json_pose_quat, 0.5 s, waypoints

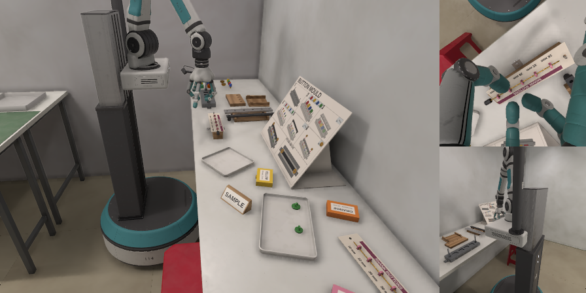R 319 -171 946, 0 0 -100, 100 -3 0, 24, tips 0 -20 133, 113 -37 129, 12 16 132, -12 16 133, -113 -37 129. Base. Camera 239 -1378 1366, 11 87 -48, 99 -13 0
{"arm": {"position": [0.319, -0.171, 0.946], "rotation": [0.002, 0.717, 0.697, -0.001], "gripper": 0.024, "thumb": [0.000, -0.020, 0.133], "index": [0.113, -0.037, 0.129], "middle": [0.012, 0.016, 0.132], "ring": [-0.012, 0.016, 0.133], "little": [-0.113, -0.037, 0.129]}, "base": [0.000, 0.000, 0.000]}

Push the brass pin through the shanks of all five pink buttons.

{"arm": {"position": [0.316, -0.164, 0.949], "rotation": [0.001, 0.717, 0.697, -0.001], "index": [0.113, -0.037, 0.130], "ring": [-0.011, 0.016, 0.132]}}
